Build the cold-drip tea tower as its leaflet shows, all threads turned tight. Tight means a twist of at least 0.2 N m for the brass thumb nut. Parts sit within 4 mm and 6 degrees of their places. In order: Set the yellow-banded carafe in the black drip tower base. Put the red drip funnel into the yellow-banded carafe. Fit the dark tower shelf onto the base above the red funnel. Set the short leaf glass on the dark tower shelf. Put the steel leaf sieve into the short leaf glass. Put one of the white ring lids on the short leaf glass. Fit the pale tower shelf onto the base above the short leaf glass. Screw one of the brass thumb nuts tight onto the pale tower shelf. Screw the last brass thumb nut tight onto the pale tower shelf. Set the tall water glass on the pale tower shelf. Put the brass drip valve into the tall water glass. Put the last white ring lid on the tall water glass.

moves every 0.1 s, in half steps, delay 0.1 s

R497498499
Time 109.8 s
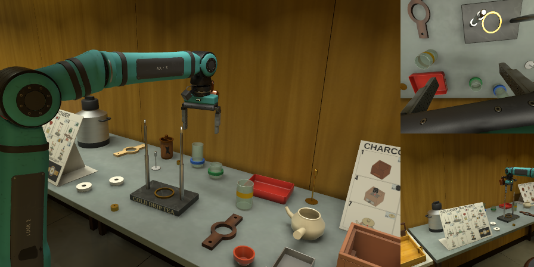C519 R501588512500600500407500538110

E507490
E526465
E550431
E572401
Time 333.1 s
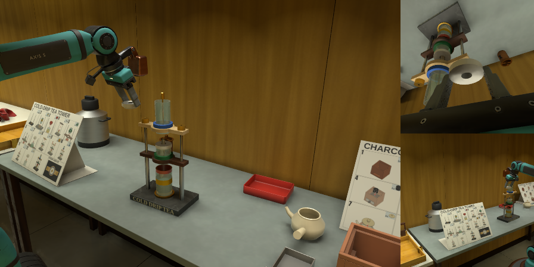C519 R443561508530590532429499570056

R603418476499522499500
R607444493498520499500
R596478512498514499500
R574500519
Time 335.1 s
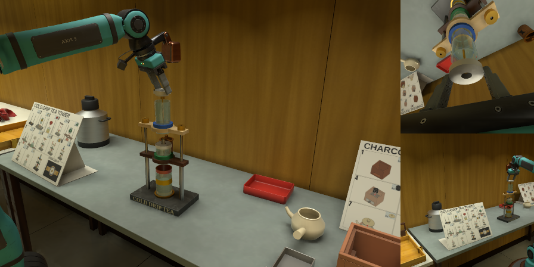C519 R470552507536590526441500581056

R500512497
R498512499
R498512499
R498510499
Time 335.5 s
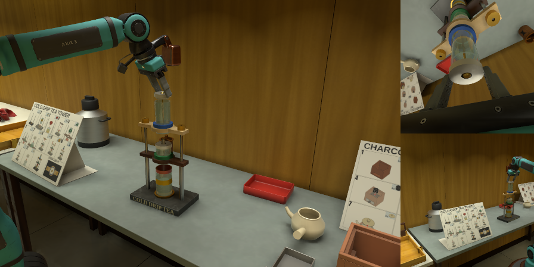C519 R470554506536590526441500581056

R498510499
R498510499
R497512498
R498512496
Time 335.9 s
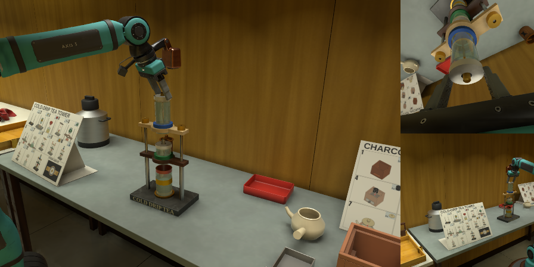C519 R470557507536590526441500581056

R500512497
hold
R498502499
R498498499
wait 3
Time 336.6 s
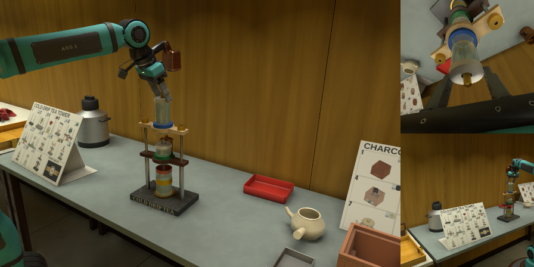C519 R470558506536590526441500581056

hold
hold
R498498499500500500518
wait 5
R488472489
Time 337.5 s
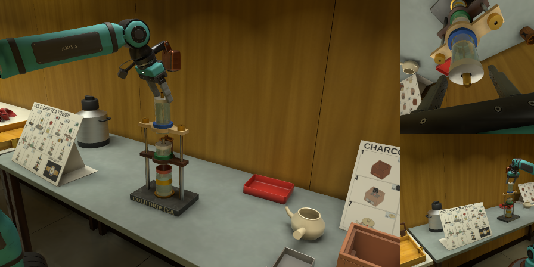C519 R470558507536590526441500581074

R477448481
R456430468
R442436458500500500536
R427454447
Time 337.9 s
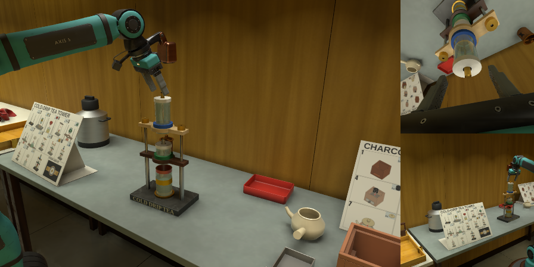C519 R465550503536590526441500581075

R417476440
R412490437
R416496439
R429498448
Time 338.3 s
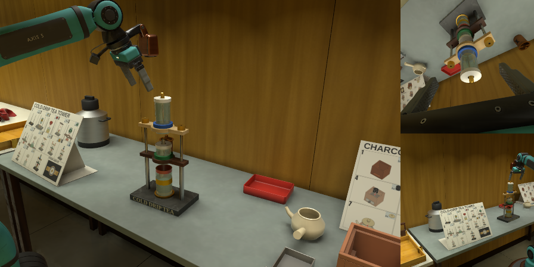C519 R451546493536590526441500581110

R445498460
R468498477
R485500487
hold
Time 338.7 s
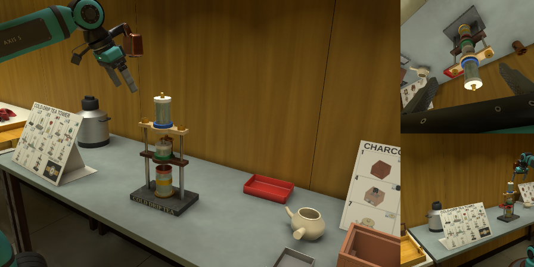C519 R442546487536590526441500581110

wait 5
R503498500
hold
hold
hold
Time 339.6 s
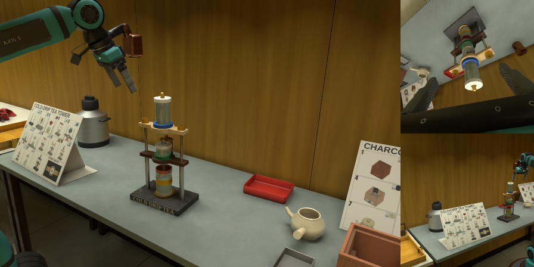C519 R443546487536590526441500581110

hold
hold
hold
hold
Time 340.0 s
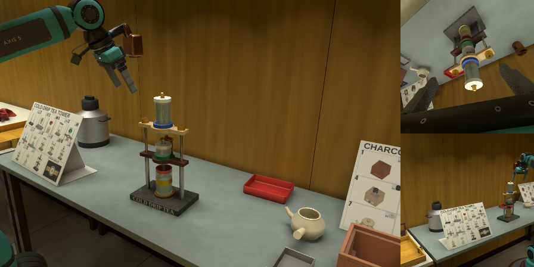C519 R443546487536590526441500581110

hold
hold
hold
hold
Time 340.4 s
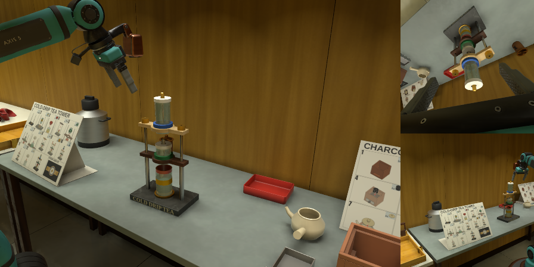C519 R443546487536590526441500581110

done
